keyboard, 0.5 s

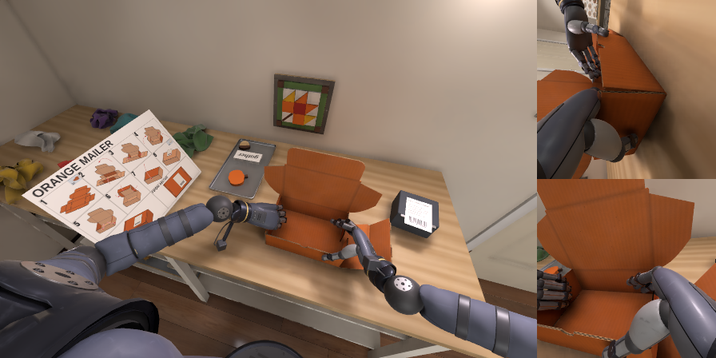R 184 590 308, -66 64 40, 38 -17 91, 96, tips 15 -10 123, 21 104 125, 4 107 125, -12 107 122, -28 104 102. L 21 634 404, 31 76 57, -92 9 38, 5, tips 16 -36 123, 21 -56 124, 4 -57 124, -13 -56 122, -28 -58 109. Base. Camera 663, 0 73 68, 100 0 0

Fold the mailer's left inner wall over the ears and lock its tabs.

R> a1 little -1 -1 1 L> f12 i1 q3 j3 x5 thumb -1 1 0
